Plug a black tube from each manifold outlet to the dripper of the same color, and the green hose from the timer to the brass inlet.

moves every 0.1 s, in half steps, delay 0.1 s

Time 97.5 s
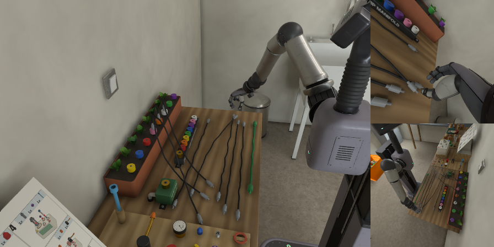C534 R562685560499600500417500556021t513523605i520556605m505556605r492534555e596580510

hold
hold
R499502494509502506500
R500508488517506513500
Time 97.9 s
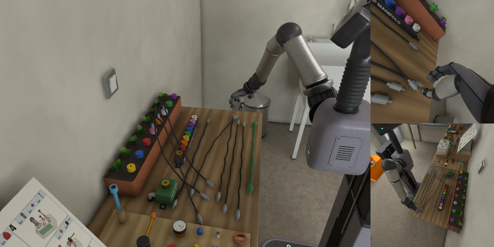C534 R562685560499600501417499556021t513523605i520556605m505556605r492534555e596580510

R501516483531510524500
R502522480542512531500
R503528482550512535500
R505534485550510533500
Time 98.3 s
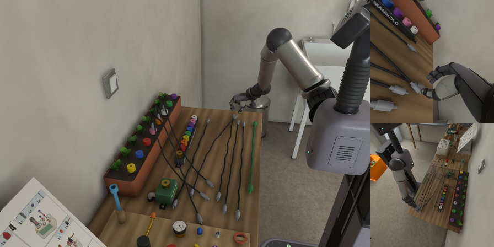C534 R561689557484597520422475558021t513523605i520556605m505556605r492534555e583586506

R505540490538508524500
R499542491
R493532488
R488518484
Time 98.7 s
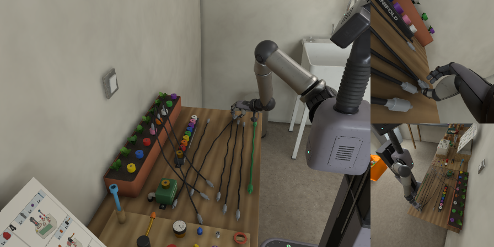C534 R561695557476590537428458555021t513523605i520556605m505556605r492534555e576596509

hold
hold
R498502497t501498500
hold
